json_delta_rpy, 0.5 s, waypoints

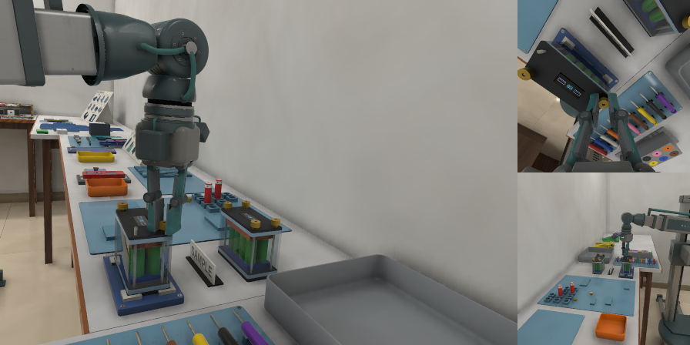R 161 -515 914, 0 0 -100, -70 -71 0, 14. Base. Camera -307 -379 1086, 84 -50 -19, -50 -86 9

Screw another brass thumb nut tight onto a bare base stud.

{"arm": {"position": {"x": 0.1, "y": 0.1, "z": 1.0}, "rotation": {"roll": 0.0, "pitch": 0.0, "yaw": -16.9}, "grip": 0.10}, "base": {"forward": -0.2, "left": 0.0, "turn_left": 0.0}}
